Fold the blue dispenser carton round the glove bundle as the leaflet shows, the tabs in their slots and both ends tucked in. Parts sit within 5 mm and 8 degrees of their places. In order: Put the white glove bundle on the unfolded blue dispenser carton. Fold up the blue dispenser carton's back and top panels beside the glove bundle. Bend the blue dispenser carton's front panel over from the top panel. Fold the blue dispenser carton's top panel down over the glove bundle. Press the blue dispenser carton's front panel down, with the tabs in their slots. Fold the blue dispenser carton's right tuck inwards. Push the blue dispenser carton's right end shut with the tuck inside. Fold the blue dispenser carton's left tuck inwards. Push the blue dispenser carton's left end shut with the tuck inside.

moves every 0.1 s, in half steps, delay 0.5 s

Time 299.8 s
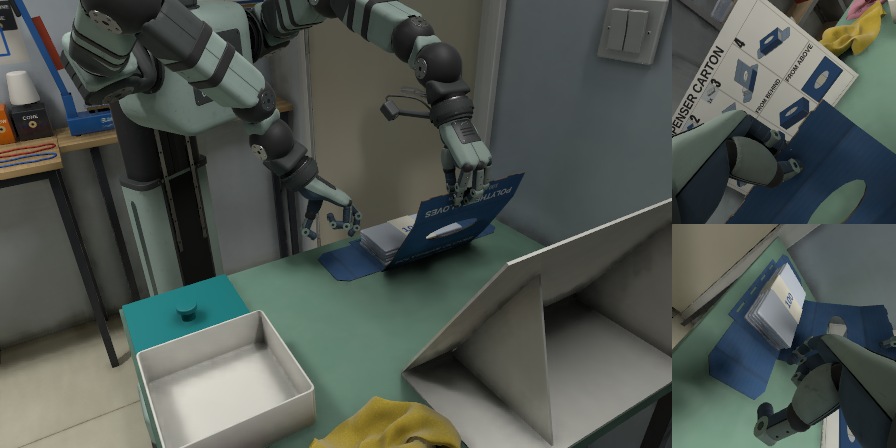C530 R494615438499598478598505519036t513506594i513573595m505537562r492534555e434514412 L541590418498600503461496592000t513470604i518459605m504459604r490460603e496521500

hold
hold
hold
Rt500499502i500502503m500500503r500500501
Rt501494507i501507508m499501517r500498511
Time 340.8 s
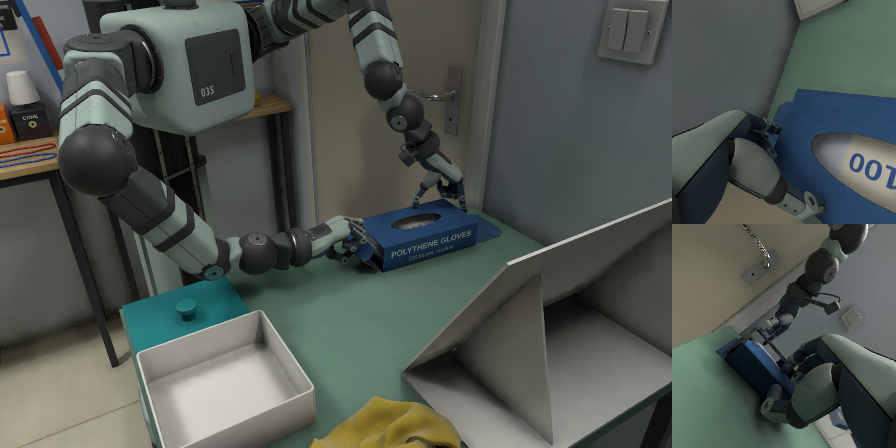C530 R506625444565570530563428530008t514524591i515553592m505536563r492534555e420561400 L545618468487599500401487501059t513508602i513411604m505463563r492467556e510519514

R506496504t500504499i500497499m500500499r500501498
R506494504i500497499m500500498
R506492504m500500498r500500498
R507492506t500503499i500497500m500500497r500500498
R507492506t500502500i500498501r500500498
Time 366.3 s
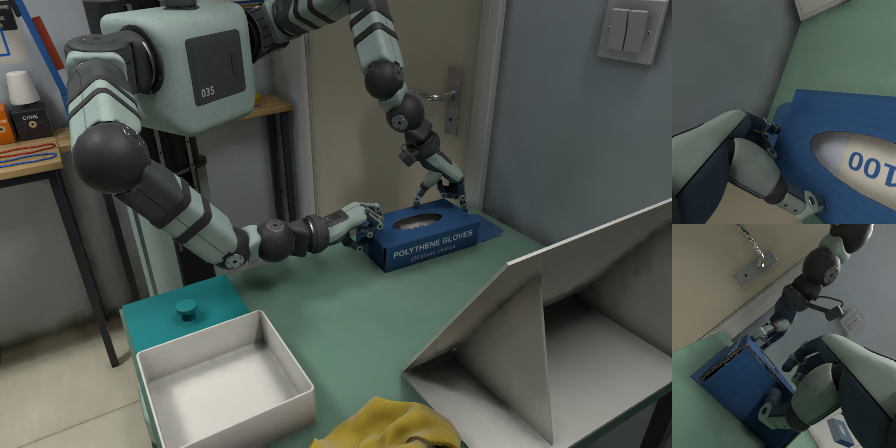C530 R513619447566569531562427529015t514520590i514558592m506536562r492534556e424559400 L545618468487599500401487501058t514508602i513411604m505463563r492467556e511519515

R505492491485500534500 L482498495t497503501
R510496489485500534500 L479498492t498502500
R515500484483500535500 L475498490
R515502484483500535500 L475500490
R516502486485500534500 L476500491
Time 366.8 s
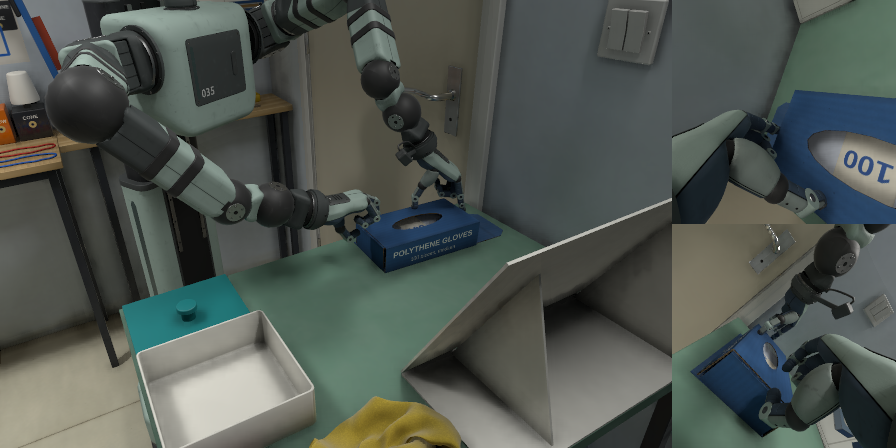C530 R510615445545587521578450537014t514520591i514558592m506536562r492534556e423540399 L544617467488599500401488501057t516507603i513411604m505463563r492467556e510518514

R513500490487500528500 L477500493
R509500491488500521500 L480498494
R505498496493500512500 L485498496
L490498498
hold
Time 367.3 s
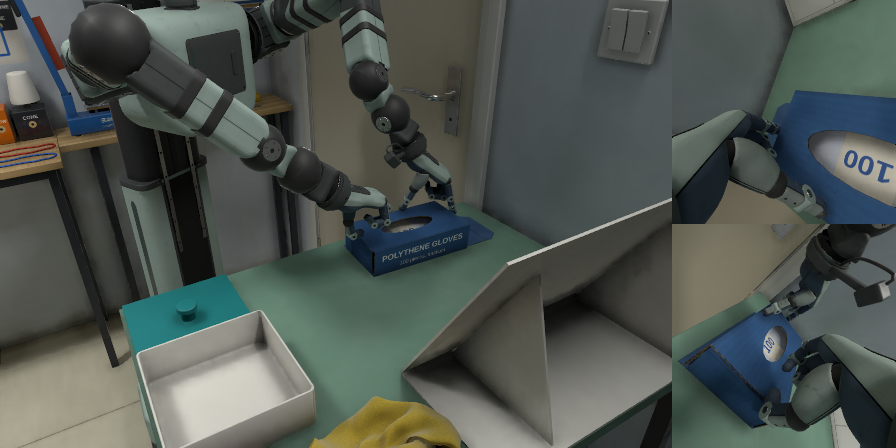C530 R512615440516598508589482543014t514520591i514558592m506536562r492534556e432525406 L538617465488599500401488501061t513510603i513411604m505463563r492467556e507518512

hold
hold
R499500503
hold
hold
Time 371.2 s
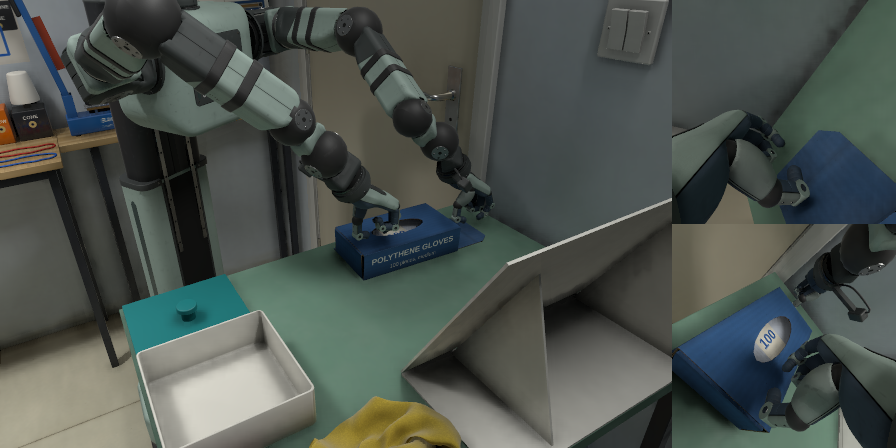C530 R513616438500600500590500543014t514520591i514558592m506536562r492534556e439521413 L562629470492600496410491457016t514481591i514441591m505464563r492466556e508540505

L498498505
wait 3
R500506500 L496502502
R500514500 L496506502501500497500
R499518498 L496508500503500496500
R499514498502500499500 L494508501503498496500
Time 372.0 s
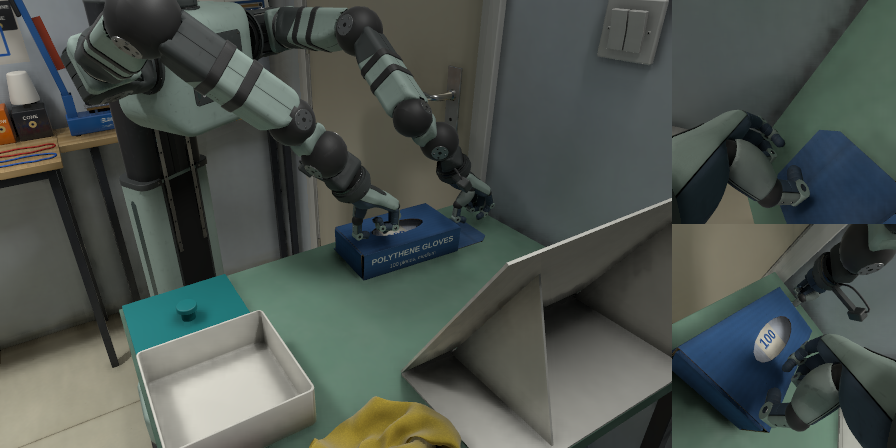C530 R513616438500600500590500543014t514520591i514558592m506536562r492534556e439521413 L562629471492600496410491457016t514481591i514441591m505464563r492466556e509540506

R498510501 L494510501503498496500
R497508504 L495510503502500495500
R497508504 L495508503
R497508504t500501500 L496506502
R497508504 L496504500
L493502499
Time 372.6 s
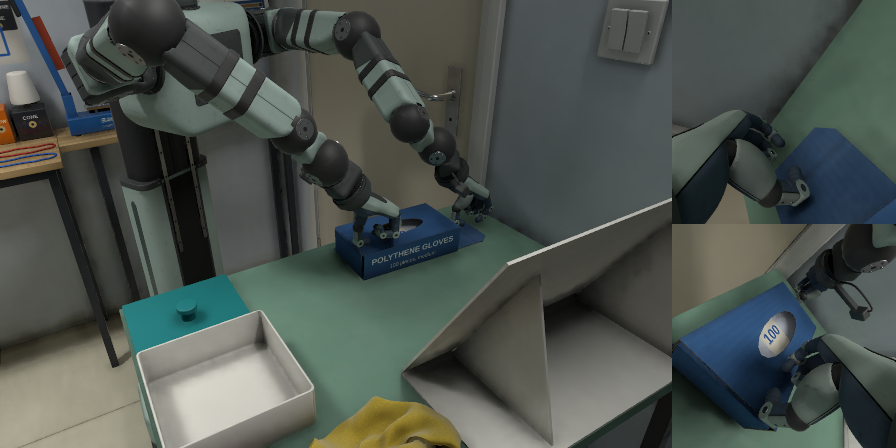C530 R514619438500600500590500543014t514520591i514558592m506536562r492534556e440523412 L561631470494600497410493456016t514481591i514441591m505464563r492466556e507542504

L491502500
L490500498
Ri499501502 L493498499
L496496500
L496494502t501502500i500501500
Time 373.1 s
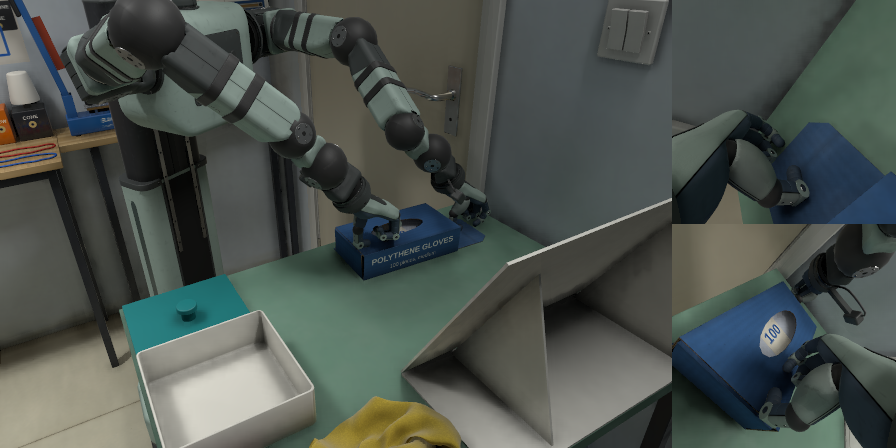C530 R514620438501600501590499543013t514521590i514557591m506536562r492534556e440524412 L560633470496600498410496456016t513481591i514441591m505464563r492466556e506544503

Ri499502502 L496490502499500503500t500501500
L496486502498500505500
Rt500500501i499503502 L496486502495500509500
L495486503494498512500i500503499
L494484501493498512500i500504499
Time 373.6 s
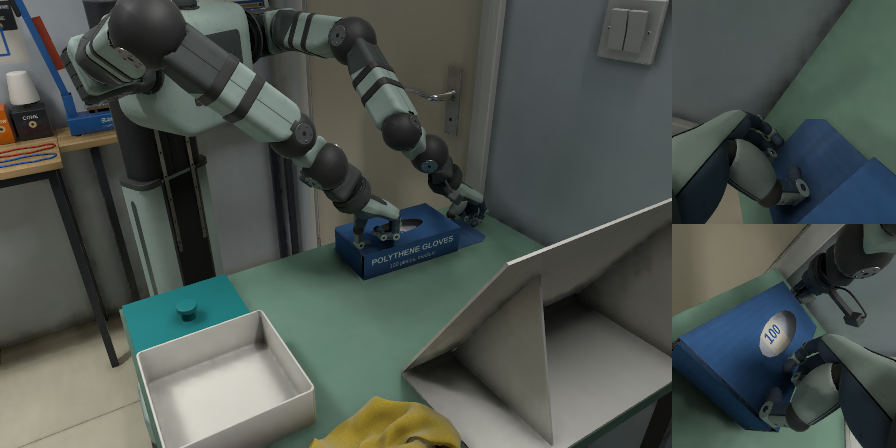C530 R514620438501600501590499543013t514521590i514557591m506536562r492534556e440524412 L559633469496600498410496456017t514481591i514439592m505464563r492466556e506544502

L493484499492500515500t500499500
Ri499504502 L490484498491500518500i501505499
Rt501499501i499504503 L489484496492500520500
L487486495492502520500i501507498
L487486495490502520500
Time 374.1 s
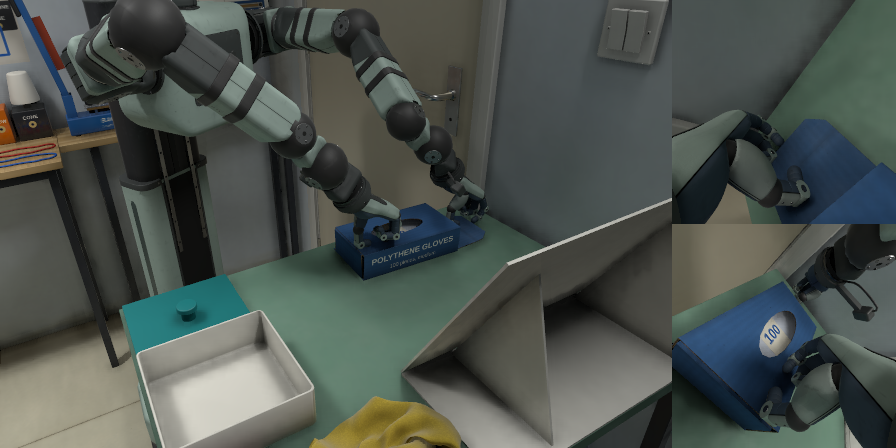C530 R514620438501600501590499543012t514521590i514557591m506536562r492534556e440524412 L558630469491599496411490456018t514482591i514438592m505464563r492466556e507540504

Ri499505503 L488484499490500520500i500499500
L491486500491498518500
L493488499493500514500
L504496505498500505500
L517504512501500497500
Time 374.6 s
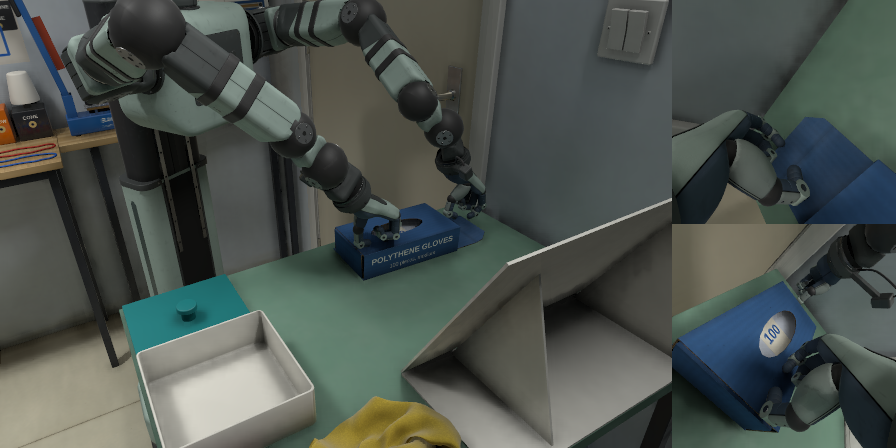C530 R514619438501600501590499543012t514522590i514557591m506536562r492534556e440524412 L556625468475596488414473458015t514481591i514442591m505464563r492466556e511535509

Ri499506503 L525514515504500494500
Rt501498501 L527520514505500491500
L519526511
L513526509500500496500
Rt500498501 L505522506501500497500
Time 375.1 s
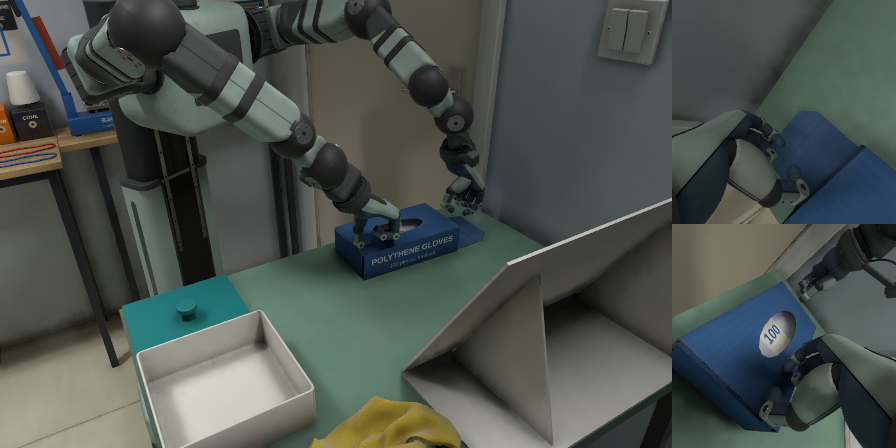C530 R514619438501600501590499543012t514522590i514557591m506536562r492534556e440524412 L554622467463591482418459460016t514480591i514441591m505464563r492466556e514534513

Ri498507503 L500516504501500497500
L498508501501500497500
L499502503
hold
hold
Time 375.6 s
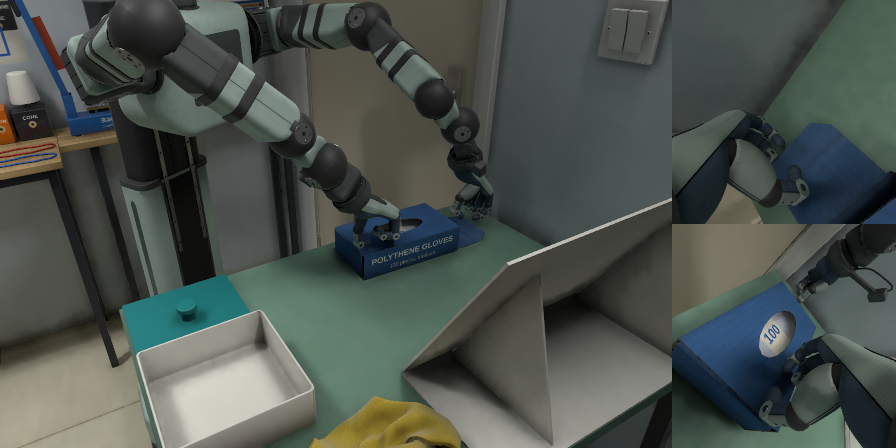C530 R514619438501600501590499543013t514521591i514557591m506536562r492534556e440524412 L560628470468593484416464459016t514480591i514441591m505464563r492466556e514539511

L492500502498498501500t500498500i500501501
Ri498507503 L486500498497498504500t501495500i500504501
L486500498496500506500i501505500
L485500496497500508500i500501500
L482500495497500508500t500498500i500501499
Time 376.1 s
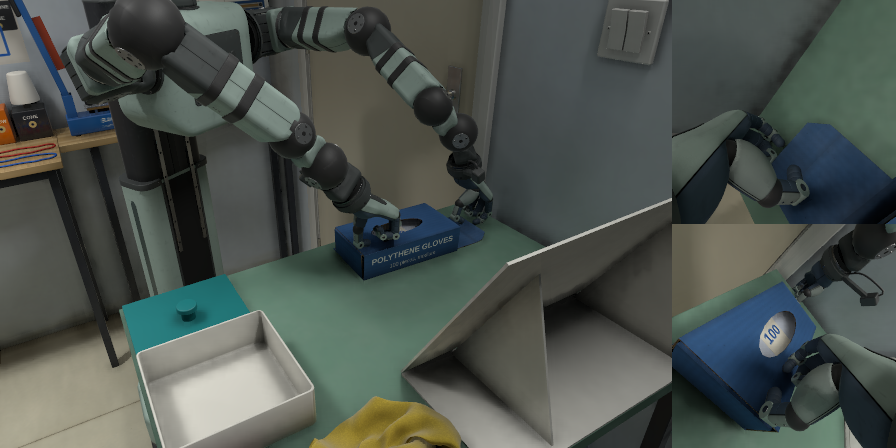C530 R514619438501600501590499543013t514521591i514557591m506536562r492534556e440524412 L560630470469594485416466459016t514480591i514441591m505464563r492466556e513541511

L482500495497502508500
Lt500499500i500502499
L490500498t500498500i500501500
Rt500500501 L495500498i500501500
Lt500499500i500501500
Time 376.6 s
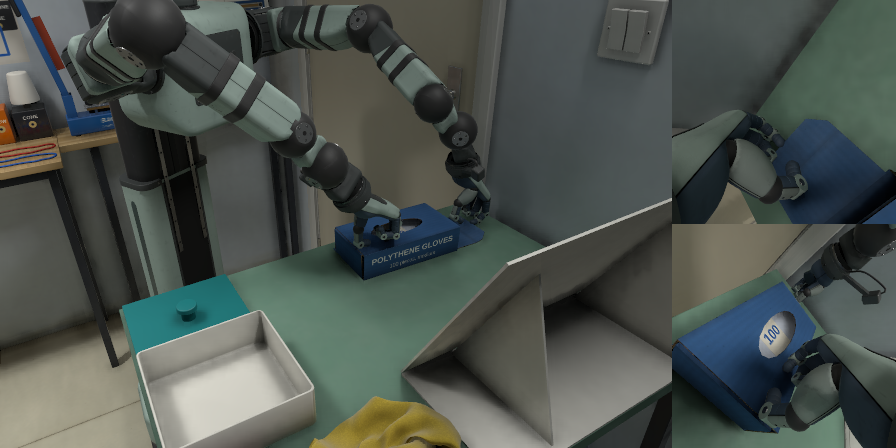C530 R514619438501600501590499543014t514520591i514558591m506536562r492534556e440524412 L558630469466592483418462458012t515476591i514439592m505464563r492466556e514540512

L496502500
Rt501500500 L496502500500500500500
L496500500i500501500
L496498500502500499500t499504500
L495498498501500497500t500501498i501505498m500500499r500500499
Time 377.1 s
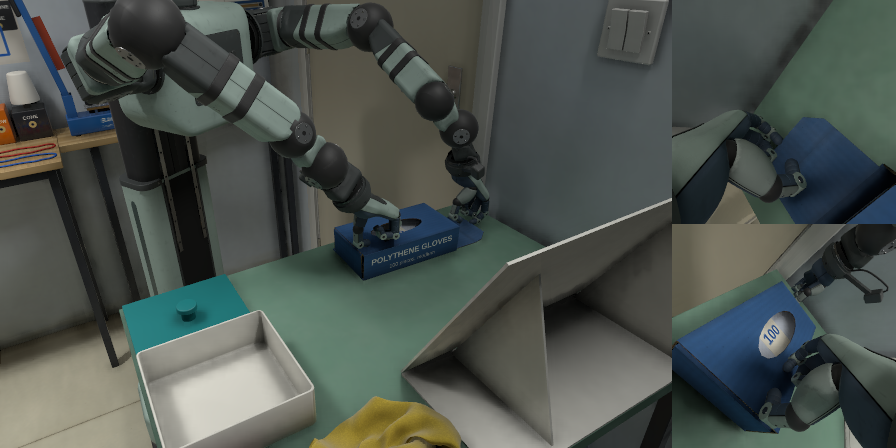C530 R514619438501600501590499543014t514520591i514558591m506536562r492534556e440524412 L557629469464591482418460459011t515474591i513436592m505464563r492466556e515539512

L495496498501500497500m500500498r500500498
Rt500501500 L493494499502500495500t500499499
L490494498503502492500m500500498r500499498
L487490495506502490500i500503500m500500498
L486488493507500488500
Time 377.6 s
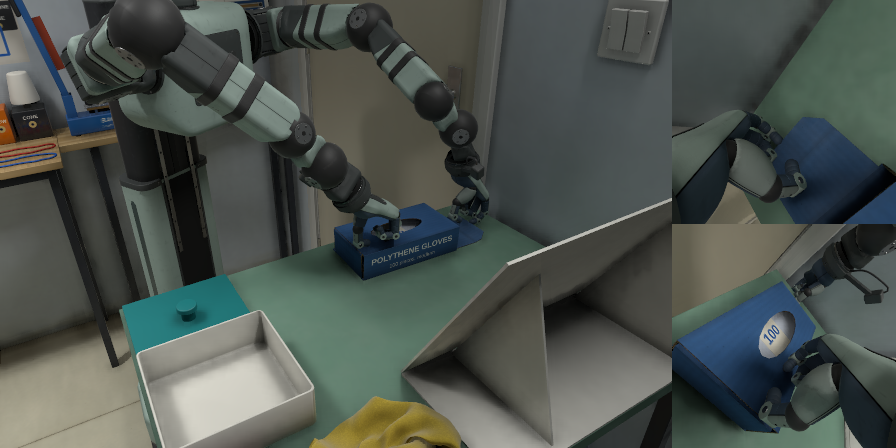C530 R514619438501600501590499543014t514521591i514558591m506536562r492534556e440524412 L557629469465592483418461459013t514475591i513435592m505464563r492466556e514539512

L483484492508500483500
L480482492508500480500
L478478491510500480500t500499500i500504500
Ri499505503 L475474490510500480500t500498499i500504499m500500499r500500499
L472474487509500482500t501497499i501504499
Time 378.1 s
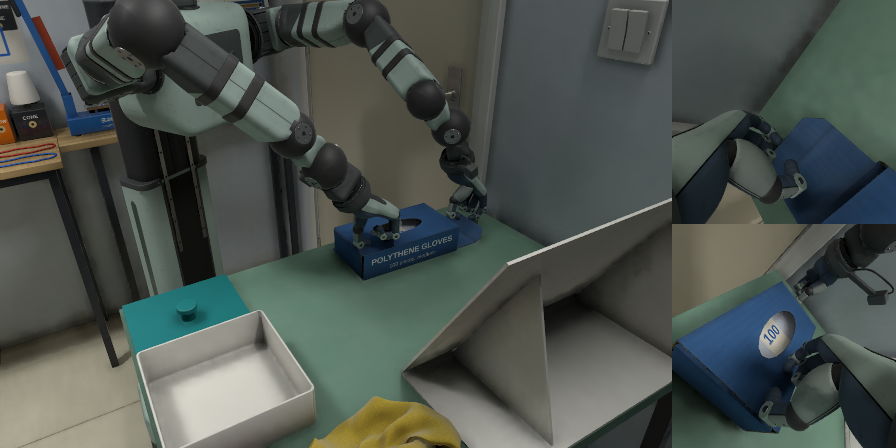C530 R514619438501600501590499543013t514521591i514558591m506536562r492534556e440524412 L556627468471595486415468457011t514474589i514438590m505464560r492466553e513537511

L472478487507500486500t501496499i501505499r500500499
L473484489505500491500t501496499i501504499m500500499r500500499
L479488492504500494500t500496499i500504499r500500499
Rt500499500 L488492497t499504502i499500502m500500504r500501504
Lt499502502i500502502
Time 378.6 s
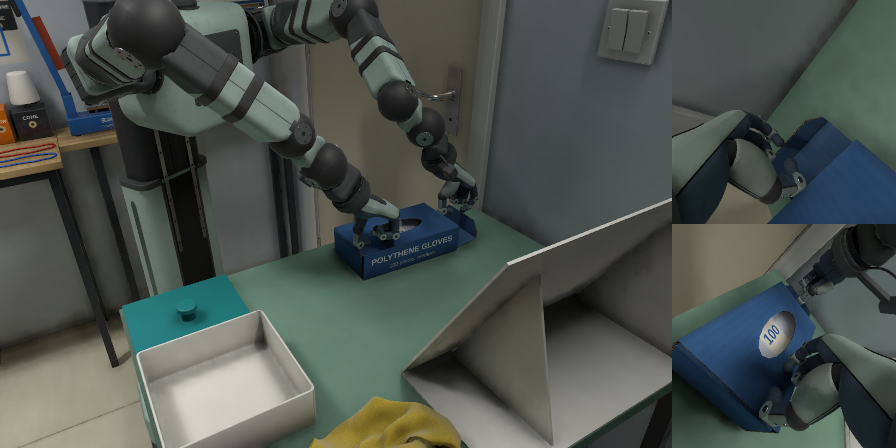C530 R514619438501600501590499543013t514521591i514558591m506536562r492534556e440524412 L551622466489599494411487455008t514473589i514441590m505464559r492465552e507533505

Lt499501502i500503502
Lt500498501i501504501
Lt500497500i500505500
Ri499504503 Lt500497500i500505500
L501500502t500497500i500505500
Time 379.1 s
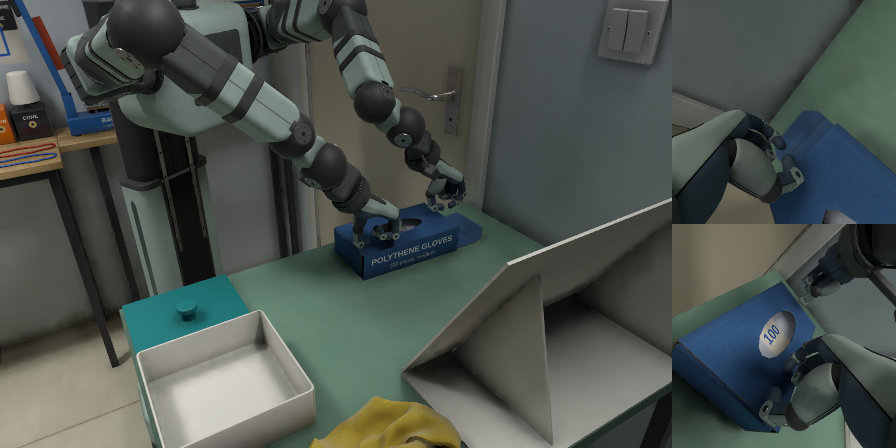C530 R514619438501600501590498543013t514521590i514558591m506536562r492534556e440524412 L546618463495600498411495455003t515471589i515446591m505464560r492466553e501531501

L503502501i501505500
Lt500497500i501505499
Lt500497500
L499498503t500496500
Lt501496498i501505498r500500499
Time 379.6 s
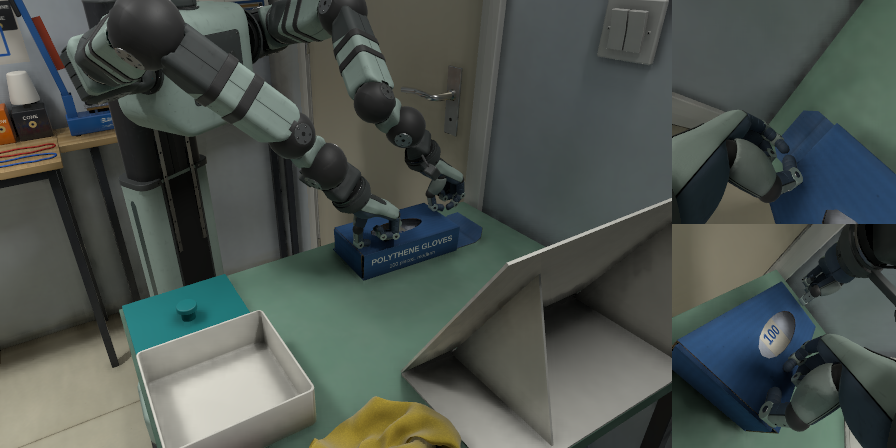C530 R514619438501600501590498543014t514521590i514558591m506536562r492534556e440524412 L546618463495600498411495455000t514469590i515452592m505464562r492466556e501530501

L502500504t500499498i500503498
L504500505t500505499i499496499
L505500506t500512501i499487500r500500501
Ri499504504 L504500505t500513501i498485501r500500501
L504500505499500503500
L504500505i499495500
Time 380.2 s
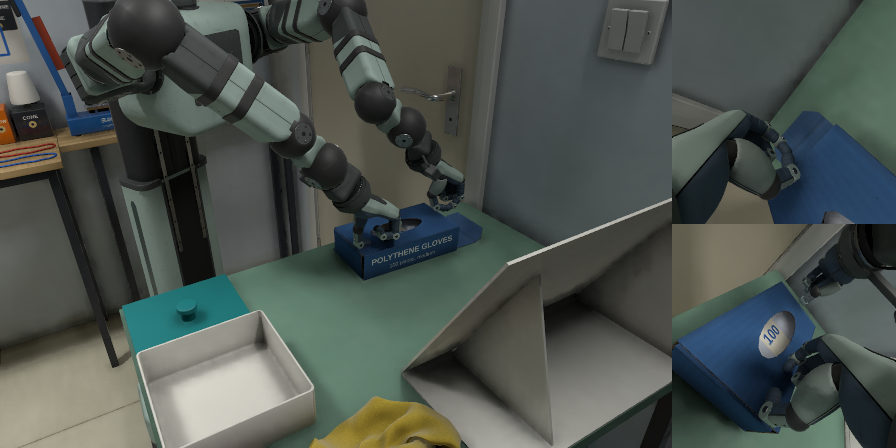C530 R514619438501600501590498543014t514521590i514558591m506536562r492534556e440524412 L546618463495600498411495455000t514465591i516457592m505464562r492466555e501531501

L505498506499500503500
Ri499505503 L507496506497500504500
L510490506496500506500
L513486509495500509500
L519484513494500510500
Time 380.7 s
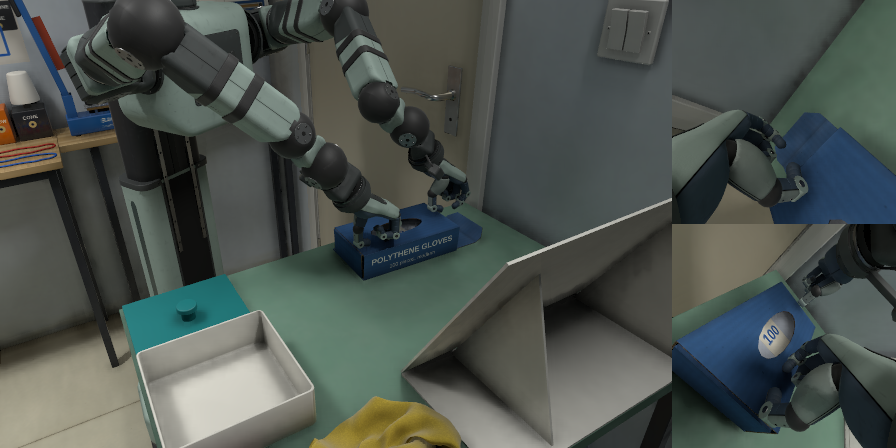C530 R514619438501600501590498543013t514521590i514558592m506536562r492534556e440524412 L548619464494600498411494455013t514479591i514442592m505464562r492466556e502531501

Ri499505502 L526486517493500512500
L534492519493500514500
L542500522493500514500
L542506524493500514500
L537510522493500512500
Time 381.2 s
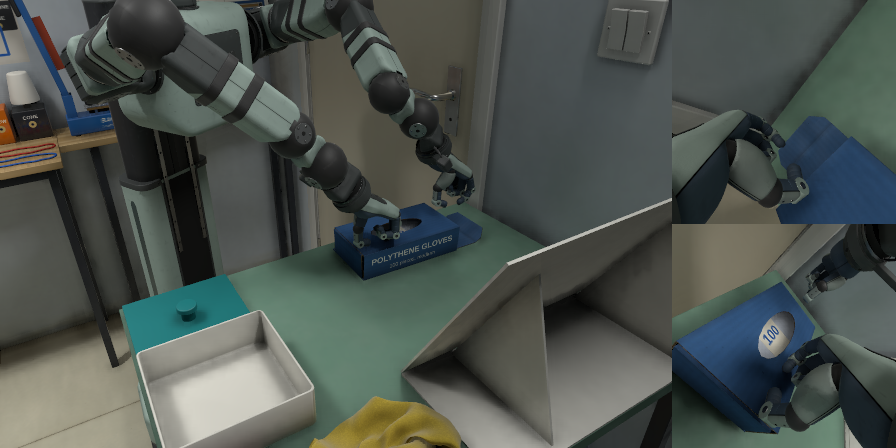C530 R514619438501600501590498543014t514521590i514558592m506536562r492534556e440524412 L550616465489599495411488455014t514479591i514441592m505464562r492466556e504529504

L526508517495500509500
hold
Rt500501500
hold
hold
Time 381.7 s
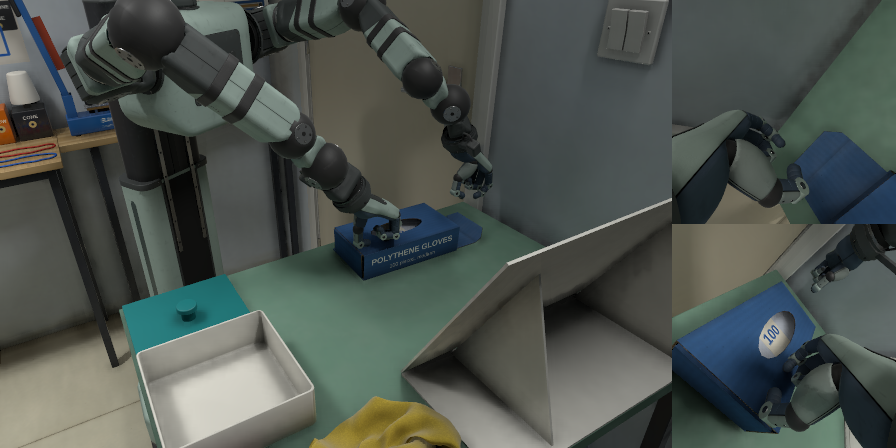C530 R514619438501600501590498543014t514521590i514558591m506536562r492534556e440524412 L560616470477597488414474457014t514480591i514441592m505464562r492466556e511529510

hold
L496516502499500503500
L492534502496500506500
Ri499504503 L492542502496500506500
L492542502495500504500
L491538500
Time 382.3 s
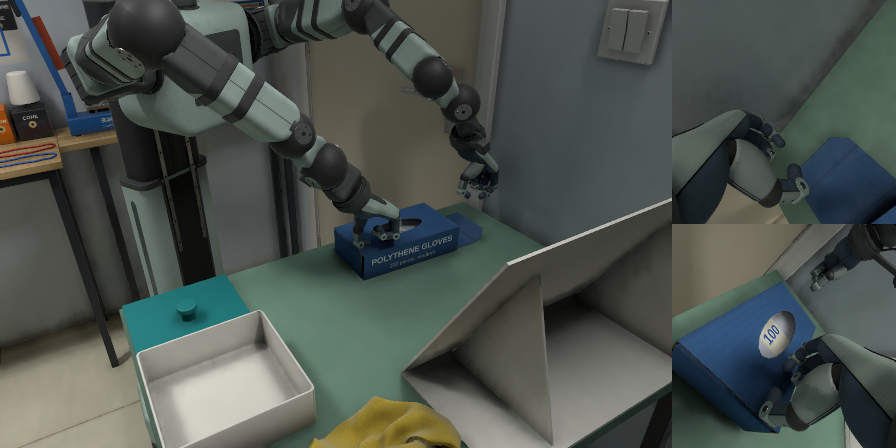C530 R514619438501600501590498543013t514521590i514558591m506536562r492534556e440524412 L562616471474596487415471457014t514480591i514441592m505464562r492466556e513531512

Rt500499500 L492532502499500503500
L496520500
L498514501
L498508501
hold
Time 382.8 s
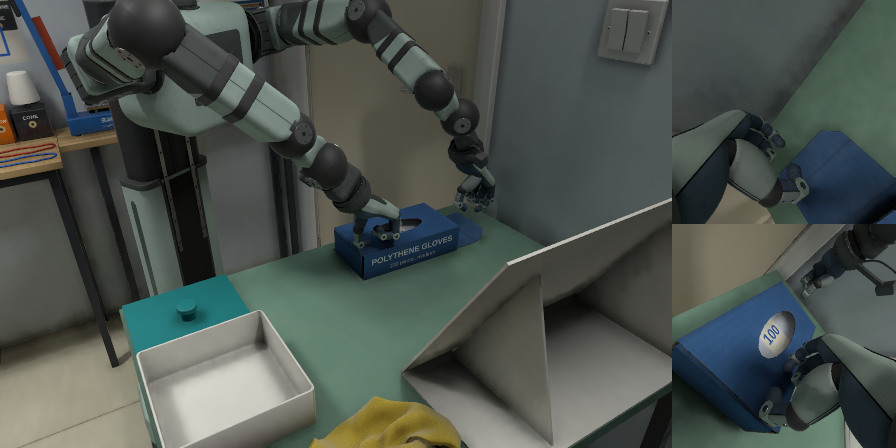C530 R514619438501600501590498543013t514521590i514558591m506536562r492534556e440524412 L561624471470594485416467458014t514480591i514441592m505464562r492466556e514536513

hold
hold
L493498499498500501500t500496500i500504500
L488498497497500504500t500495500i500505500
L485498496498500505500
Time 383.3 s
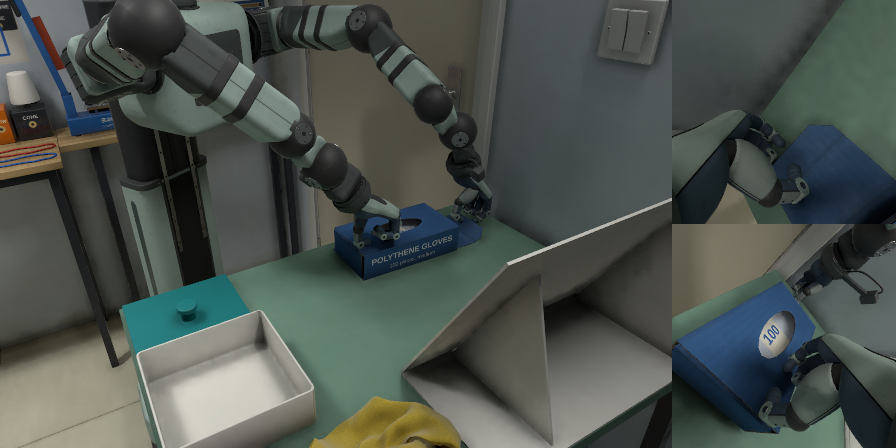C530 R514619438501600501590498543014t514521590i514558591m506536562r492534556e440524412 L560630471469594484416465458014t514480591i514441592m505464562r492466556e514540512

L488498497497500508500i500505500
L489498496496500506500i500505500
L492498497498500505500t500499500i500501500
L494498501499500503500t500498499
L496498502t500497500
L499498503t500497500i500500499
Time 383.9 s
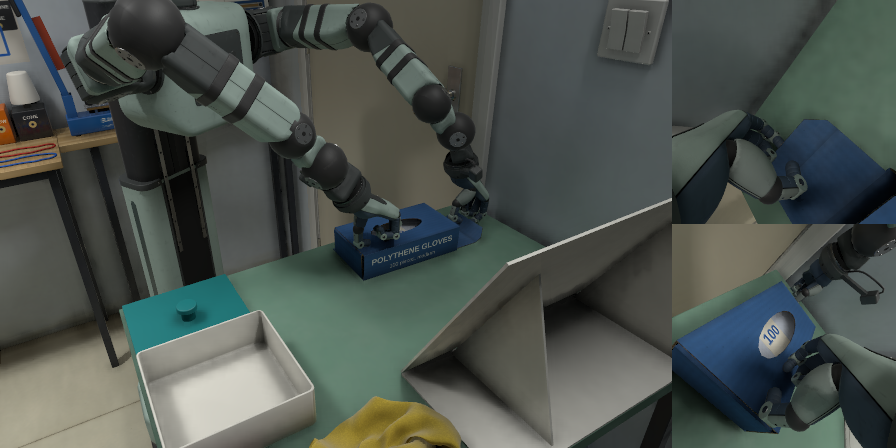C530 R514619438501600501590498543014t514521590i514558591m506536562r492534556e440524412 L558630470467593483417463458008t514475591i514445592m505464562r492466556e514539512

L502498504
Lt500497500
hold
Lt500498500
L498496501499500498500t500497500
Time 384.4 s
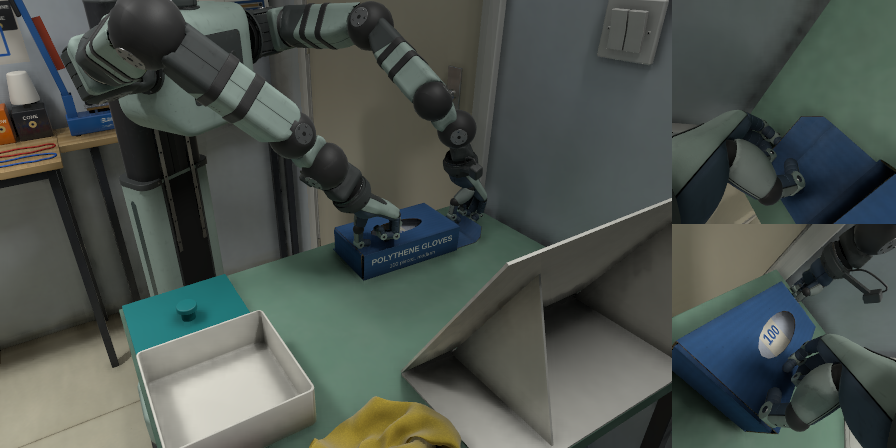C530 R514619438501600501590498543014t514521590i514558591m506536562r492534556e440524412 L556629469464591482418459459005t514473590i514446592m505464562r492466556e515539513

L498496501501500497500
L498494501503500496500t500497500
L496494500504500494500t500497500
L493490499503500492500
L490488498504500489500
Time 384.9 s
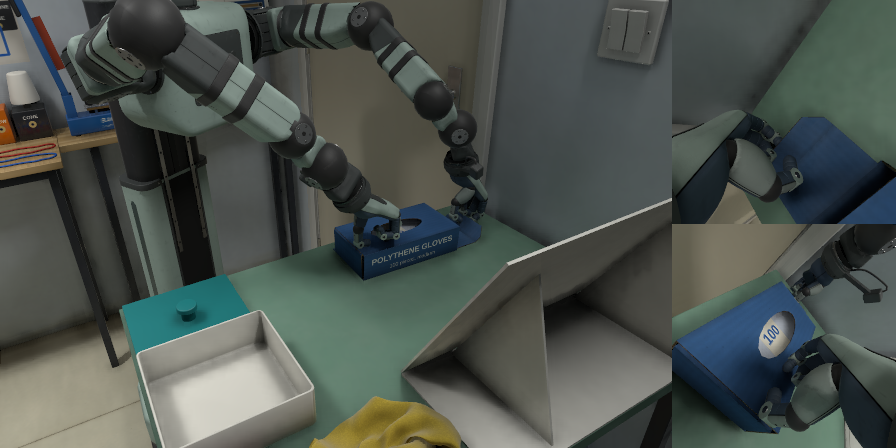C530 R514619438501600501590498543014t514521590i514558591m506536562r492534556e440524412 L557629469464591482418459459002t514469591i515446592m505464562r492466556e515539513

L489486496507500486500t501498497i501505498m500500499r500500499
L487484495509500482500t502492494i502510495m500500498r500500498
L484480494509500482500t502487490i503515491m500500497r500500497
L479476492510500480500i503513493m500500497
L475474490509500478500t502488493i502514493m500500497r500500498
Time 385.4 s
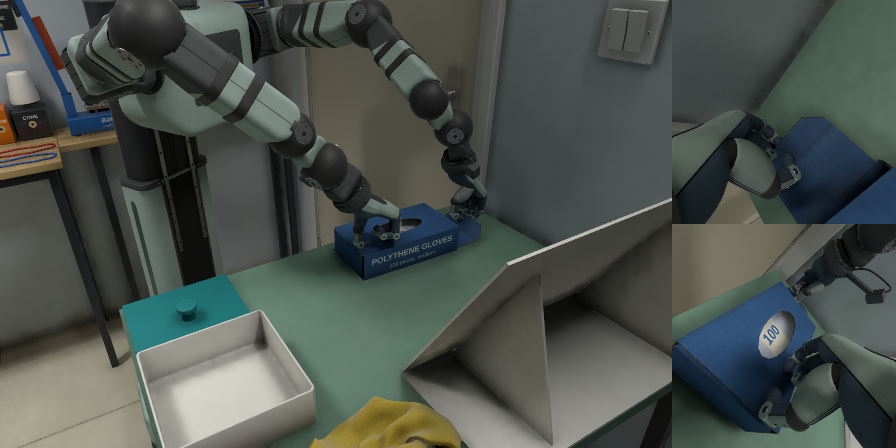C530 R514619438501600501590498543014t514521590i514558591m506536562r492534556e440524412 L556628469468593484417464458000t514465591i515446592m505464562r492466556e514537512

L470476488509500482500m500500497r500500498
L468478484507500488500t503488492r500500498
L469484486505500491500i503514492m500500497r500500498
L472490487502500495500r500500498
L481498493502500499500
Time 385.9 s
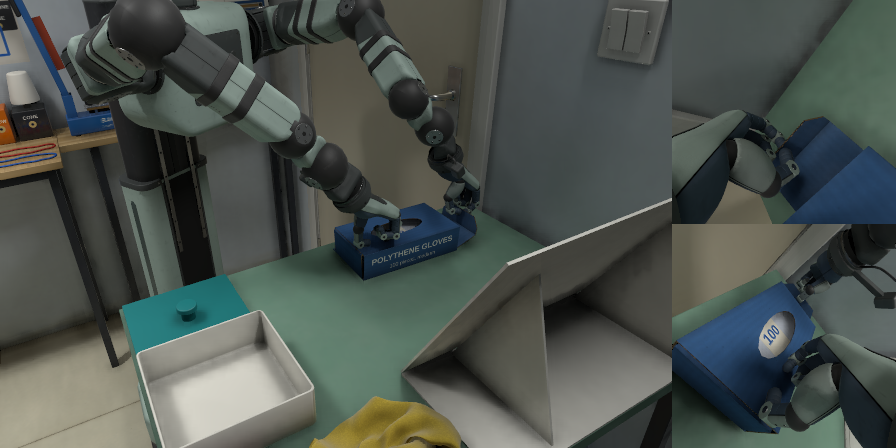C530 R514619438501600501590499543014t514521590i514558591m506536562r492534556e440524412 L553623467483598491412481456000t516462588i516450590m505464559r492466553e509533507

L492504497m500499498r500499498
Ri499505503
hold
Lt502491493i502511494
L498506501t501497498i501504498
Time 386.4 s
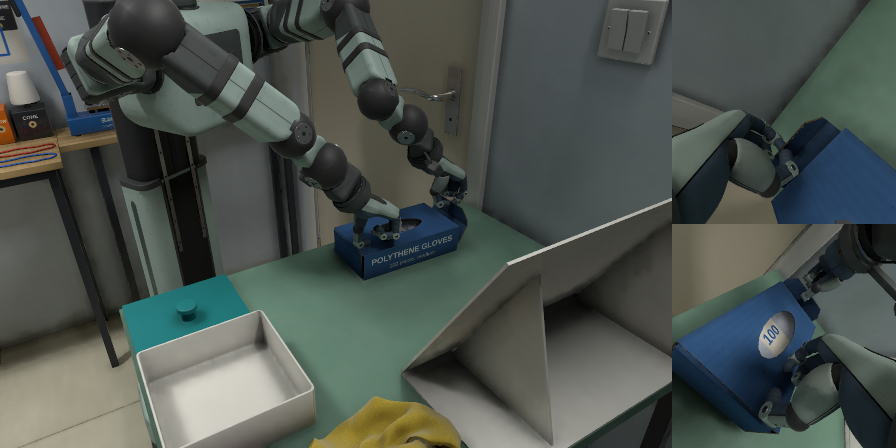C530 R514619438501600501590498543014t514521590i514558591m506536562r492534556e440524412 L547617465496600497411495455000t515461589i515450590m505464555r492466550e502529502

L501506502499500503500t500501500i500500501m500500501
L501506502i500499500
L501506502499500503500t500501500i500499500
L504502505499500503500i500499500
L507500506499500503500t500503500i499497500
L507496506497500504500t500510500i499493500m500501502r500501502
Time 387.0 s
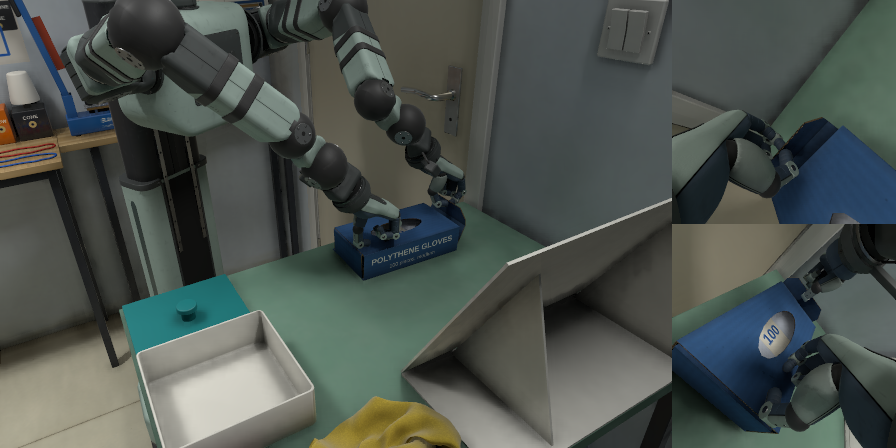C530 R514619438501600501590498543014t514521590i514558592m506536562r492534556e440524412 L547617464496600497411495455000t515462589i515450590m505463553r492465548e502530501

L508494507498500505500t499515502i498489500m500501505r500501505
L511486508496500506500t499513502i498489500m500500505
L516484510495500509500i499495500m500500505r500500504
L523486516493500512500t500503500i500500501m500500504r500500503
L531490519492500515500i500503500
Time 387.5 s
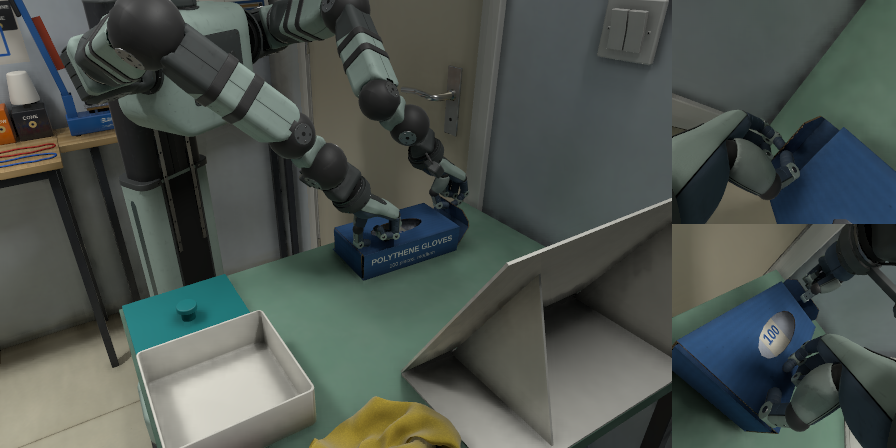C530 R514619438501600501590498543014t514521590i514558591m506536562r492534556e440524412 L548618465494600497411493455000t515465589i515446591m505463554r492465548e503530502

L537496522492500515500i500504500
L542504524493500514500t500501500
L540508523495500513500i500503500
L534508519494500512500
L519504511
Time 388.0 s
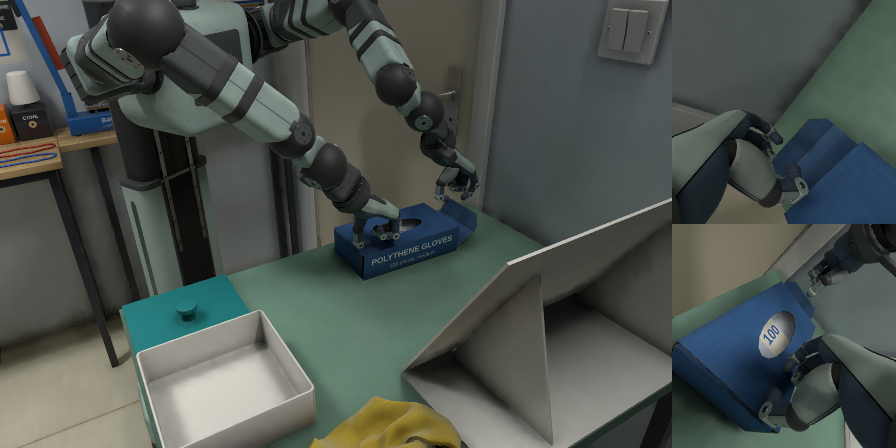C530 R514619438501600501590498543014t514521590i514558592m506536562r492534556e440524412 L552615467485599492412484456017t514479591i513436592m505464561r492466555e507527507

hold
hold
hold
L499500503
L499502503
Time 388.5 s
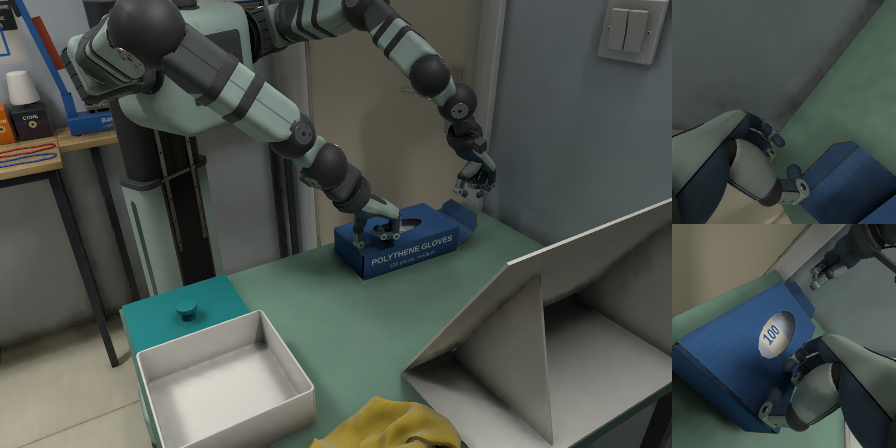C530 R514619438501600501590498543014t514521590i514558591m506536562r492534556e440524412 L562616472474596487415471457015t514480591i514441591m505464562r492466555e513529513

L502512504496500506500
L504522505494500512500
Ri499504503 L507526506493500514500
L504524505494500510500
L496518502498500501500
L488510497503500492500
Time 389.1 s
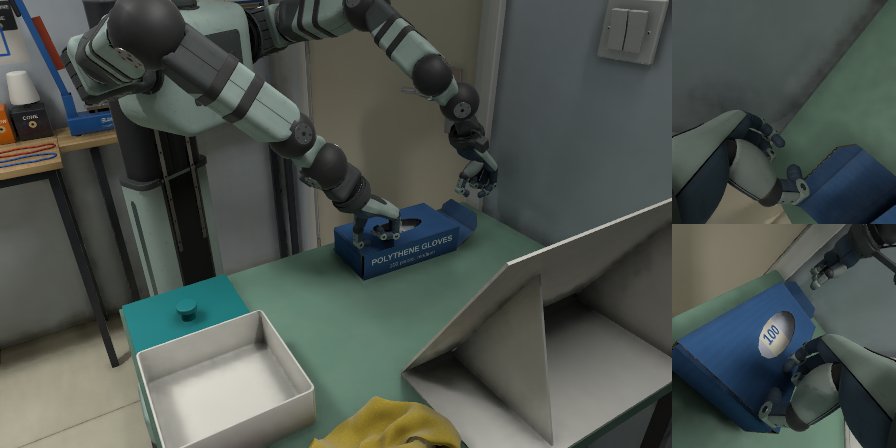C530 R514619438501600501590498543014t514521590i514558591m506536562r492534556e440524412 L562616472474596487415471457015t514480591i514441591m505464562r492466555e513530513

L479502492508500485500
L474494488511500481500
L472492487509500482500
L470492488508500485500e482498480
Re504512498 L472494487506500488500e484504481
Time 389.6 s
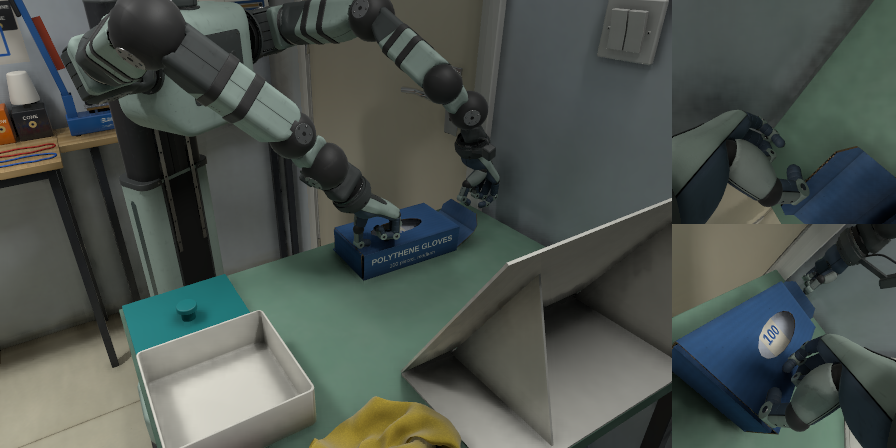C530 R514619438501600501590498543013t514521590i514557591m506536562r492534556e440524412 L563622472467593482417462458015t514480591i514441591m505464562r492466555e515535514

Ri499505503 L475496490
L481500493496500506500
L489504496492500517500
L496510500488500526500
L496514502484500532500
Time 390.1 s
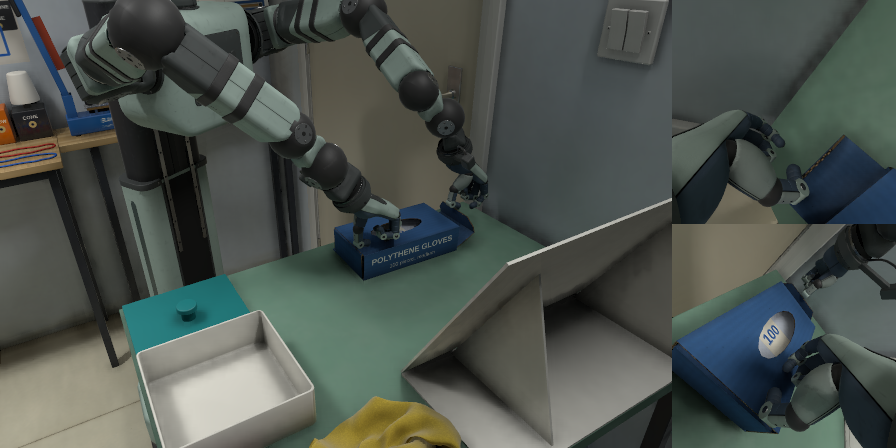C530 R514619438501600501590498543014t514521590i514558592m506536562r492534556e440524412 L558621470479597489413476456015t514480590i514441591m505464562r492466555e511532510

L499514503482498533500
Ri499504503 L496512502482500533500
L496510500482500533500
L496510500483500535500
L496508500484500532500
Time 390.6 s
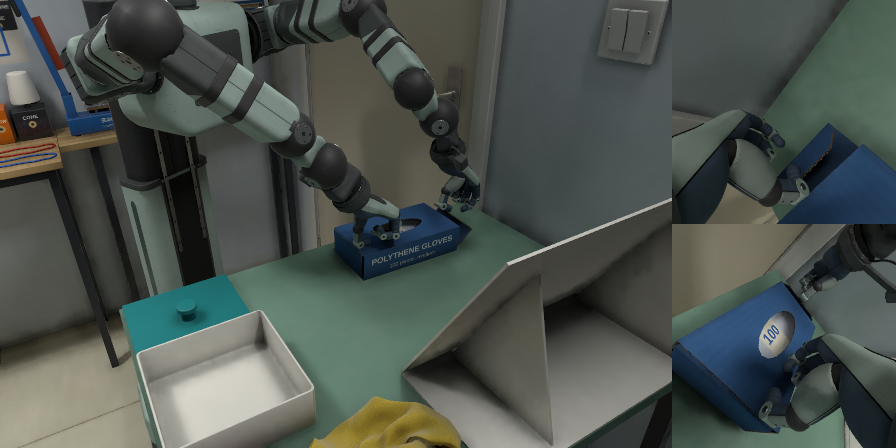C530 R514619438501600501590498543014t514521590i514558592m506536562r492534556e440525411 L552621467472595486415469457015t514480590i514441591m505464562r492466555e512532511

L494506501487500524500
L494502501493500514500
Ri499505503 L496500502t501500500
L496500502498500501500
hold
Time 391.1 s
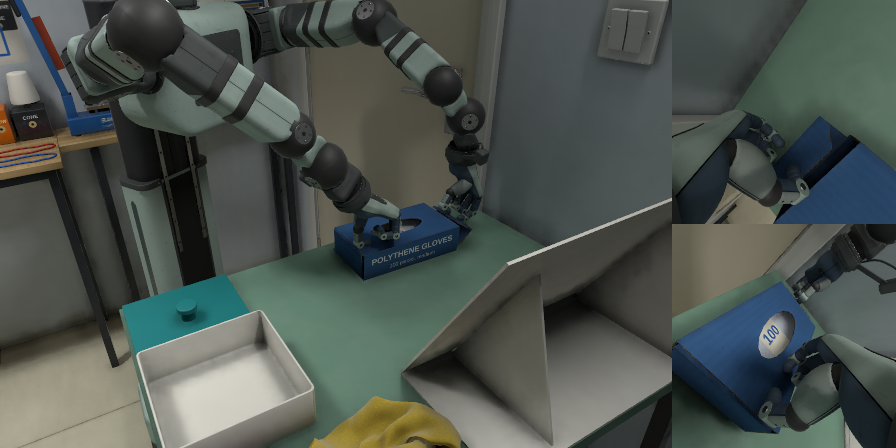C530 R514619438501600501590498543014t514521590i514558592m506536562r492534556e440524411 L551624466445579472430438464015t514480590i514441591m505464562r492466555e517538517

hold
Lt500501501
hold
hold
L496502502
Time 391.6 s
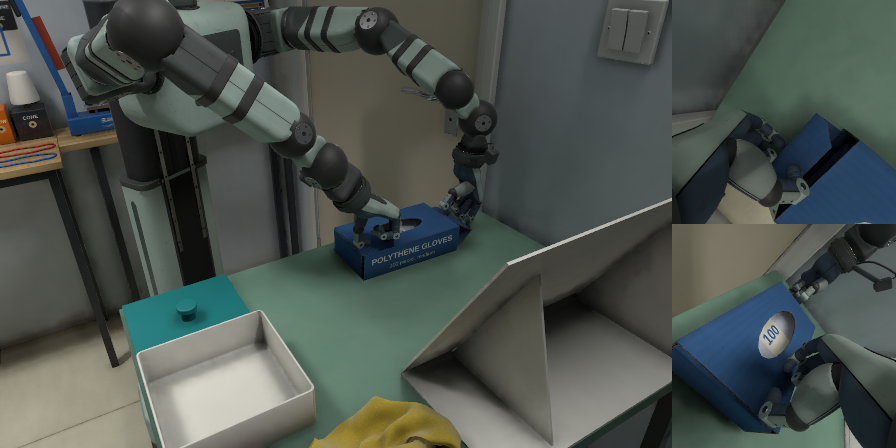C530 R514619438501600501590498543014t514521590i514558592m506536562r492534556e440524411 L550625466436569467438428468015t514480590i514441591m505464562r492466555e519542518

hold
hold
Lt499501500
hold
Ri499505503 Lt500497500i500503500
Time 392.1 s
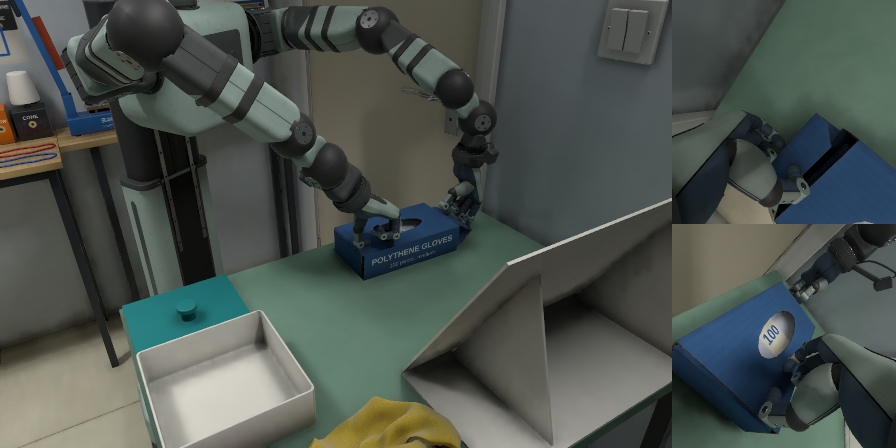C530 R514619438501600501590498543014t514521590i514558592m506536562r492534556e440524411 L550624466436569467438428469015t514480591i514441591m505464562r492466555e519542518

L496498502t501495500i501505500
L496496500
L495496498t500497500i500504500
L493496499i499500500
L493496499t500498500i500499500
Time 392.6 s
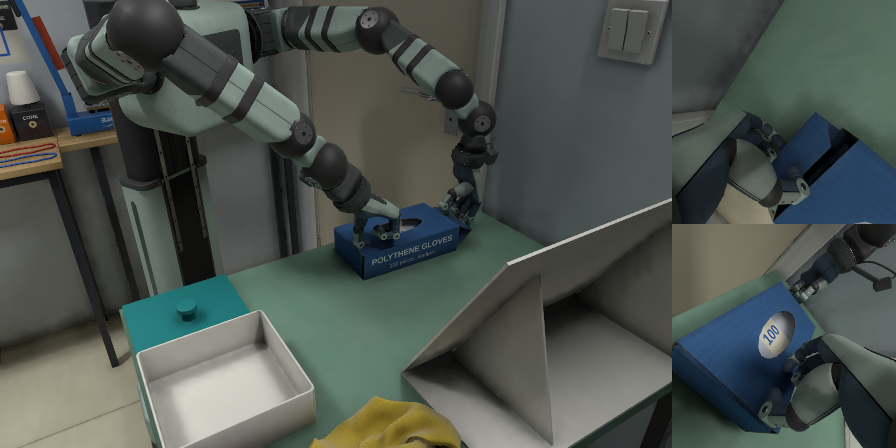C530 R514619438501600501590498543014t514521590i514558592m506536562r492534556e440524411 L550625466436569467438428469016t514480591i514441591m505464562r492466555e519542518

L493496499t500501500i500501500
L493494499t500496498i501508497m500500499r500500499
L493494499t501490495i503514493m500500497r500500498
L493492499t501492496i502510495r500500497
L493492499t501496499i501504499m500500497
